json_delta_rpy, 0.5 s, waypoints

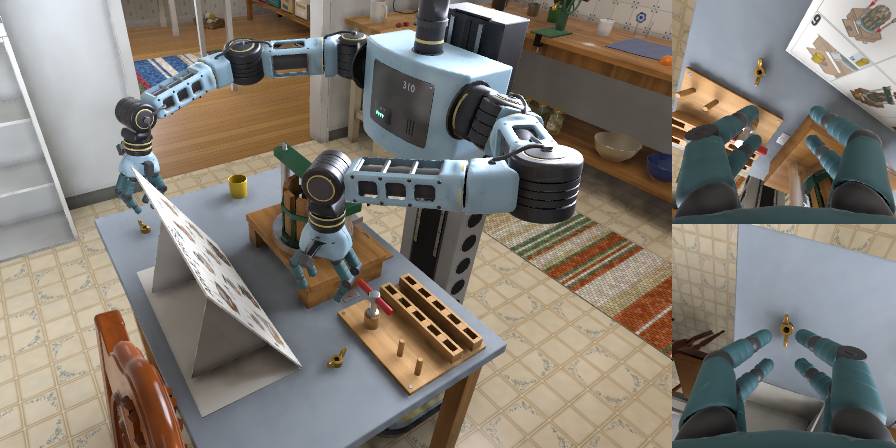R 638 -307 73, 15 4 -99, -96 -24 -16, 24, tips 19 -20 131, 19 20 131, -19 20 131, -19 -20 131. L 451 224 140, -1 -1 -100, 52 -85 0, 52, tips 19 34 130, 19 -34 131, -19 -34 131, -19 34 131. Base. Camera 807 749 734, -47 -66 -59, -83 56 4

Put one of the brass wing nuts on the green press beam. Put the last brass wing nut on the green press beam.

{"right": {"position": {"x": 7.0, "y": 1.5, "z": -7.5}, "rotation": {"roll": -0.1, "pitch": -0.9, "yaw": -2.2}, "thumb": {"thumb_x": 0.0, "thumb_y": 0.4, "thumb_z": 0.1}, "index": {"index_x": 0.0, "index_y": 0.3, "index_z": 0.1}, "middle": {"middle_x": 0.0, "middle_y": -0.7, "middle_z": 0.3}, "ring": {"ring_x": 0.0, "ring_y": -0.3, "ring_z": 0.1}}, "left": {"position": {"x": 9.7, "y": 65.4, "z": -75.9}, "rotation": {"roll": 0.6, "pitch": -0.4, "yaw": -15.2}, "grip": 0.46, "thumb": {"thumb_x": 0.0, "thumb_y": 0.6, "thumb_z": 0.0}, "index": {"index_x": 0.0, "index_y": 0.2, "index_z": 0.0}, "middle": {"middle_x": 0.0, "middle_y": -0.2, "middle_z": 0.0}, "ring": {"ring_x": 0.0, "ring_y": 0.4, "ring_z": 0.0}}, "base": {"forward": 0.0, "left": -0.1, "turn_left": 0.0}}
